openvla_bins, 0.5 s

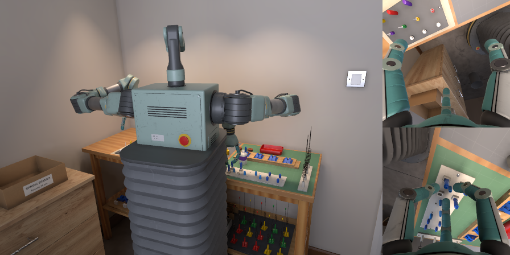R 196 172 1341, 5 95 30, 60 -26 75, 30, tips 0 -23 146, 20 12 147, -20 11 147. L -318 -18 1486, 5 95 29, 93 7 -37, 142, tips 0 82 147, 71 -41 147, -71 -41 147. Base. Camera 1446, -5 -95 -30

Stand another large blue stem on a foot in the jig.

128 143 133 129 127 130 54 128 128 128 128 128 128 128 128 128 128 128 128 128 128 128 255 128 128 128 128 128 128 128 128 128 128 128 128
